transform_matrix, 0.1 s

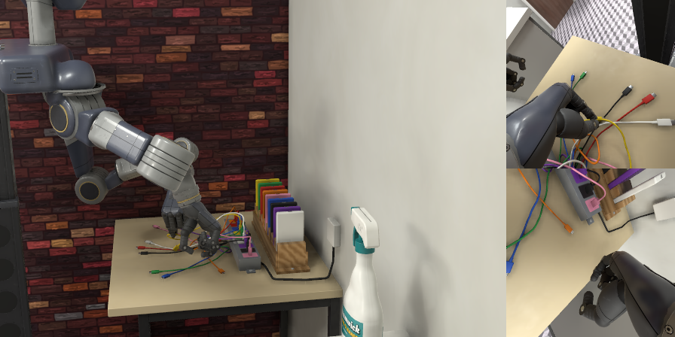R 337 -243 91, -34 -31 -89, 93 0 -36, 10, tips 18 29 106, 18 65 108, 6 43 74, -10 40 66, -21 39 60. L 347 29 61, 9 15 -98, 54 83 17, 0, tips 15 -41 125, 17 -51 125, 7 -45 63, -10 -43 56, -22 -42 51. Base. Camera -71 -1752 739, 34 91 -26, 94 -35 -1
right matrix: -0.113 0.933 -0.342 0.337 0.952 0.003 -0.305 -0.243 -0.284 -0.360 -0.889 0.091; gripper: 0.010; thumb: 0.018 0.029 0.106; index: 0.018 0.065 0.108; middle: 0.006 0.043 0.074; ring: -0.010 0.040 0.066; little: -0.021 0.039 0.060
left matrix: -0.839 0.536 0.093 0.347 0.544 0.826 0.147 0.029 0.002 0.174 -0.985 0.061; gripper: 0.000; thumb: 0.015 -0.041 0.125; index: 0.017 -0.051 0.125; middle: 0.007 -0.045 0.063; ring: -0.010 -0.043 0.056; little: -0.022 -0.042 0.051
base: 0.000 0.000 0.000

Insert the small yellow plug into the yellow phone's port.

right gripper: 0.009; index: 0.018 0.065 0.107; middle: 0.007 0.043 0.074; ring: -0.010 0.040 0.065; little: -0.020 0.039 0.060
left matrix: -0.810 0.570 0.139 0.346 0.587 0.785 0.197 0.028 0.003 0.241 -0.971 0.046; thumb: 0.016 -0.053 0.120; index: 0.019 -0.038 0.121; ring: -0.011 -0.044 0.055
